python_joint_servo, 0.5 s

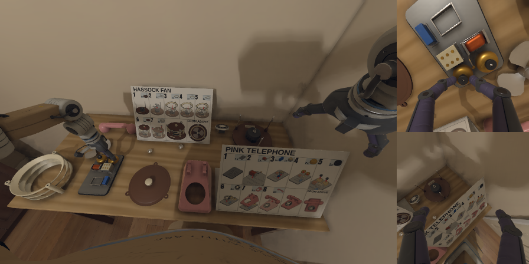R joints 155 18 -114 137 -77 28 -31, 323 -269 1220, 37 -37 -85, -71 -71 0, 126, tips 0 -74 146, 0 74 147. L joints 68 50 -89 61 -69 -5 -18, 405 471 852, 0 0 -100, 46 89 0, 24, tips 0 20 146, 0 -20 147. Torso joints 595. Base. Camera 93 9 1461, 64 6 -77, 9 -100 0
right.servo_j([2.704, 0.308, -1.984, 2.400, -1.343, 0.487, -0.538])
right.gripper.move(0.126)
right.move_thumb(0.000, -0.074, 0.146)
right.move_index(0.000, 0.074, 0.147)
left.servo_j([1.191, 0.871, -1.546, 1.057, -1.207, -0.080, -0.306])
left.gripper.move(0.024)
left.move_thumb(0.000, 0.020, 0.146)
left.move_index(0.000, -0.020, 0.147)
torso.move(0.595)
base.move(0.000, 0.000, 0.000)

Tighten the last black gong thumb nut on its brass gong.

left.servo_j([1.099, 0.866, -1.345, 1.026, -1.280, -0.181, 0.745])
left.gripper.move(0.023)
base.move(0.000, 0.000, 0.001)
